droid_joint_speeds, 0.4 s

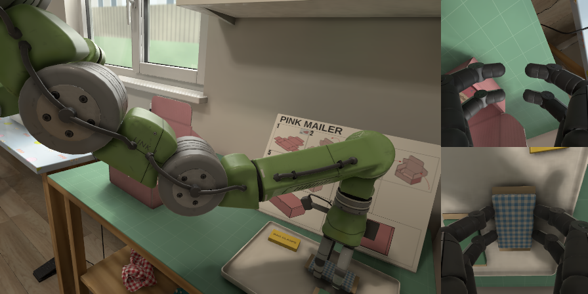R joints 38 31 12 59 134 128 93, 502 -527 24, 0 0 -100, 100 6 0, 47, tips 19 -31 146, 18 31 146, -18 31 146, -18 -32 146. L joints 4 -44 83 81 62 -152 -60, 405 227 133, 10 4 -99, 48 87 8, 21, tips 19 19 131, 18 -18 130, -18 -19 130, -18 19 130. Torso joints 642. Base. Camera 8 -584 417, 75 57 -33, 63 -77 9

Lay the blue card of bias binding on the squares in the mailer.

[-0.24, -0.60, 0.73, 0.36, -0.70, 0.92, -0.96, 0.75, 0.000, 0.000, 0.000, 0.000, 0.000, 0.000, 0.000, 0.000, 0.000, 0.000, 0.000, 0.000, 0.00, 0.00, 0.00, 0.00, 0.00, 0.00, 0.00, 0.83, 0.000, 0.000, 0.000, 0.000, 0.000, 0.000, 0.000, 0.000, 0.000, 0.000, 0.000, 0.000, 0.000, 0.000, 0.000, 0.000]
